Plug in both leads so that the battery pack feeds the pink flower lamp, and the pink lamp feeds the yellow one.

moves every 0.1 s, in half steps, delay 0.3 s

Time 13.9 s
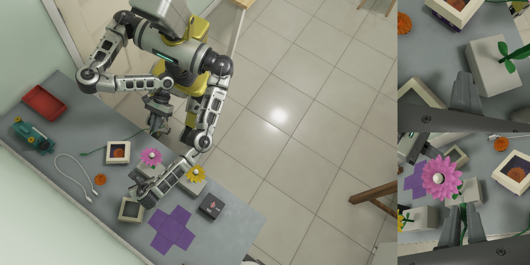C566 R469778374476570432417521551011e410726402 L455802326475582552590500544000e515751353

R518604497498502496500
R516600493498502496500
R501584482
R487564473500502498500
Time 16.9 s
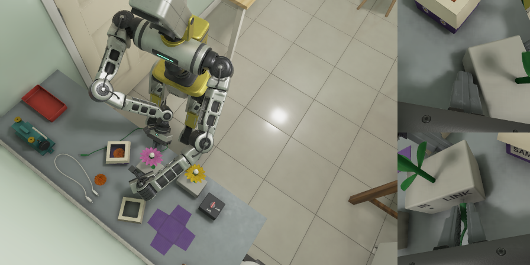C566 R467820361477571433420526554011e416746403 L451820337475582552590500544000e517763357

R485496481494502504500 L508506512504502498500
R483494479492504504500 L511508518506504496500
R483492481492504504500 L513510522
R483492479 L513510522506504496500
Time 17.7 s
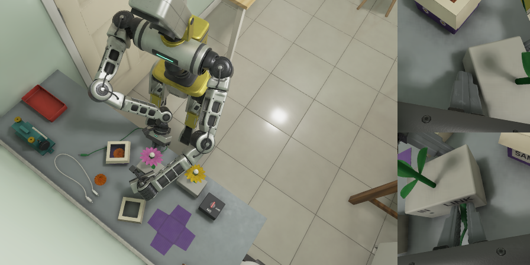C566 R466820359477570433420526555011e416746403 L451820338474582552589500545000e519763357

R500498500 L500502498
R502500502 L500500496500500500500
R502500504
hold
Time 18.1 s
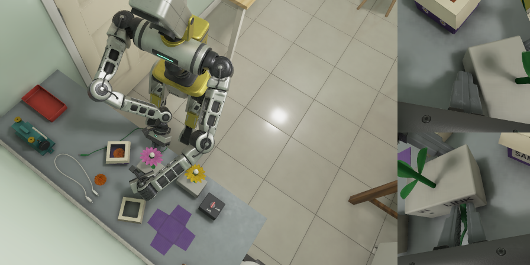C566 R465820359477571433420526554011e415746403 L452820338475582552590500544000e518763357

hold
R504500504500500500516
hold
hold
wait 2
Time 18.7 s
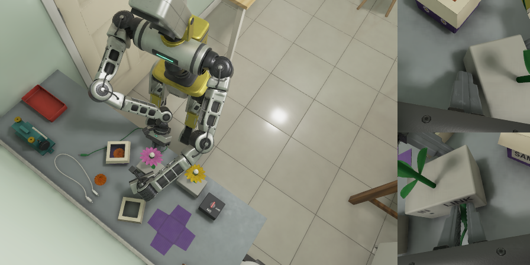C566 R465820359476570432420526555011e416746403 L451820337474582552590500544000e518763357

hold
hold
hold
R502492508 L500496496
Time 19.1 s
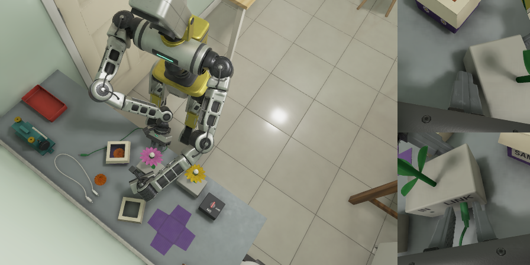C566 R466820359477570432420526554027e416746403 L451820337474582552590500544000e518763357

R505478522 L497486486
R505462532504498500500 L501464476
R497452536510496500500e482464499 L509440466
R483450529518492501506e462450504 L514420461
R465454515526486503500e446442512 L513408465500502500500
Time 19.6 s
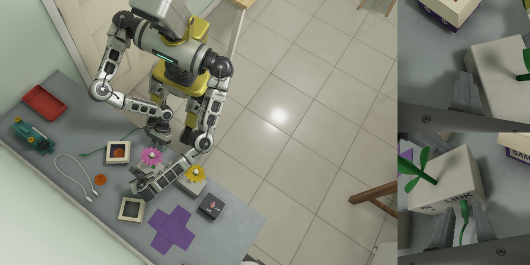C566 R467818362477570432420526554027e416745403 L451819336474582552590500544000e517761357

R452458504530482501500e433438523 L503402480500504500500
R448458502530482499500e431434529 L496398496500506500500
R446458502530480497500 L490398510500506498500
R442458500528476495500 L489398514500506498500
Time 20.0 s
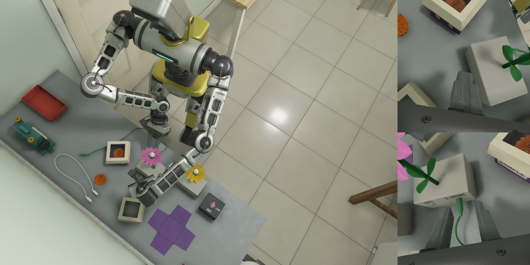C566 R463808367480578440417519552033e408736404 L453803329475582552590500544000e516753353

R438460498524474491500 L487398517500508500500e492446490
R436464501522472489500 L487402517500508500500e496436492
R430466499516472487500 L490416512500506500500e496436492
R424472495509470486500 L494438508e498454496
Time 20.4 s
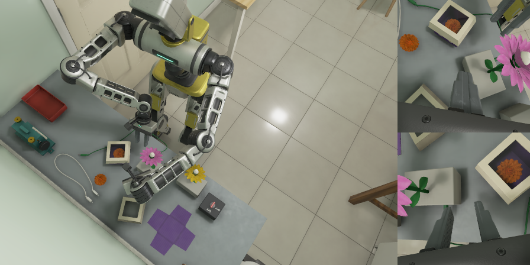C566 R451798368490589456410510542033e393723412 L452781329477582553592500540000e516744350

R418480493501468486500 L496462504
R412488492495466486500 L498484502
R406498492488468488500
R404508492480470493500
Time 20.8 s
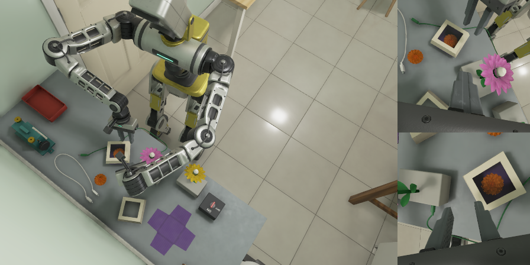C566 R436791367507594466404516524033e378717428 L450763332479582553593500536000e515732349

R404518494476472499500
R404524492472476503500
R406526494470480509500 L500502500500502500500
R410528496471484515500
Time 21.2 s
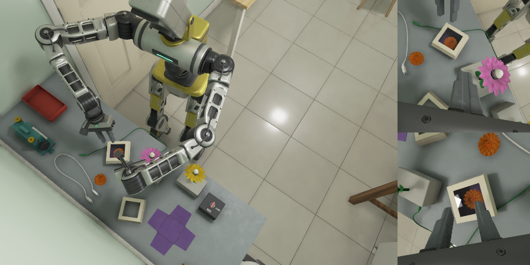C566 R417790366523590462403525500033e368722446 L450761332479582553593500536000e515731349

R414528495473486517500
R420528497473486519500e495516536
R432524497475490517500
R450518498482492513500 L500500500
